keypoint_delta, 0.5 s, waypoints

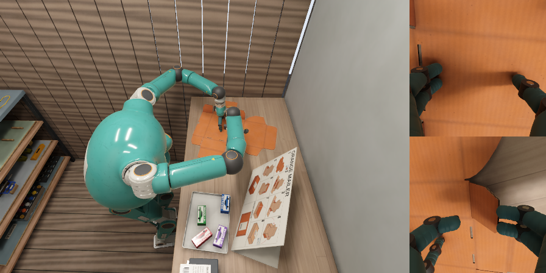R 146 976 824, 7 99 14, -27 15 -95, 43, tips 0 -30 130, 12 30 131, -12 30 131. L 103 1009 993, 14 99 -2, -24 2 -97, 95, tips 0 56 146, 12 -55 146, -12 -57 147. Base. Camera 1030, -1 75 66, 100 1 0

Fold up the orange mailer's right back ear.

R516496558499501494502500507t500500500i500495499m500493500 L500513502501499511495502482t500501500i500500500m500509502 B500500500
